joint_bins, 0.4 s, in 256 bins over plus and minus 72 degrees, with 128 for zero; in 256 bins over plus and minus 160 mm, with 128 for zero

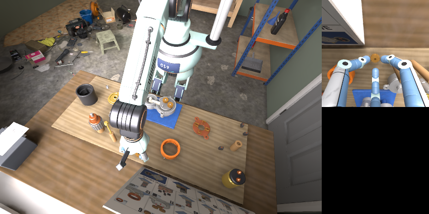R joints -7 50 63 -1 58 127, 619 74 855, 0 0 -100, -49 -87 0, 30, tips 0 -23 147, 20 12 147, -20 12 147. Torso joints 251. Base. Camera 782 206 1438, -54 -17 -82, -36 93 4

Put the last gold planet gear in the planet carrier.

128 130 129 128 125 128 54 128 128 128 128 128 128 128 128 128 128 128 128 128
